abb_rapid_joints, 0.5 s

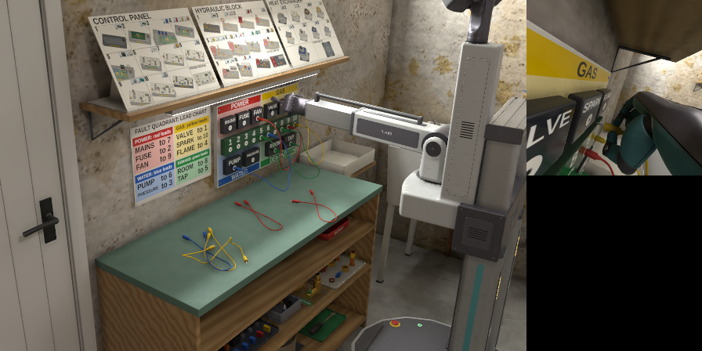R joints 7 92 199 -69 -68 105, 812 -269 316, 41 -48 -77, -8 -86 50, 0, tips 18 35 105, 19 58 104, 7 33 77, -8 30 69, -17 31 62. Torso joints 688. Base. Camera -425 2015 1027, 48 -79 -37, -85 -53 2
MoveAbsJ [6.7,91.9,199.2,-69.1,-67.9,104.8], vmax, fine, tool0;
g_MoveTo 0.0;
Set_thumb [18.4,35.0,105.3];
Set_index [19.3,57.8,103.8];
Set_middle [6.7,33.0,76.8];
Set_ring [-7.9,29.6,69.3];
Set_little [-17.0,31.1,61.5];
Set_torso [687.6];
Set_base [0.0,0.0,0.0];

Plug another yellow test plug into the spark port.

MoveAbsJ [6.5,92.3,210.9,-68.7,-69.6,102.9], vmax, fine, tool0;
g_MoveTo 0.5;
Set_thumb [18.4,38.5,103.0];
Set_index [20.0,53.6,101.6];
Set_middle [6.7,33.0,77.2];
Set_ring [-8.4,29.7,68.0];
Set_little [-16.2,31.1,62.3];
